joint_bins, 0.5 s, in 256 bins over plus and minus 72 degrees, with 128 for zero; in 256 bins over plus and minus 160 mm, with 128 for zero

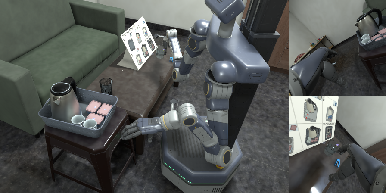R joints 57 23 18 98 -15 -78 13, 209 -671 545, 4 -10 -99, -3 -99 10, 84, tips 15 -2 125, 24 96 126, 6 96 125, -10 40 66, -21 39 60. L joints 92 33 -53 130 50 -81 -4, 420 349 700, 41 0 -91, -91 0 -41, 96, tips 15 12 123, 21 -106 124, 4 -106 125, -13 -107 122, -28 -104 102. Torso joints 236. Base. Camera 425 1017 1477, -3 -77 -64, -100 2 3

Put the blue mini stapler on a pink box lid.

146 146 135 88 127 143 118 222 128 128 128 128 128 128 128 128 128 128 128 128 128 128 128 128 128 128 128 128 128 128 255 128 128 128 128 128 128 128 128 128 128 128 128 128 128 128 128 128 128 128
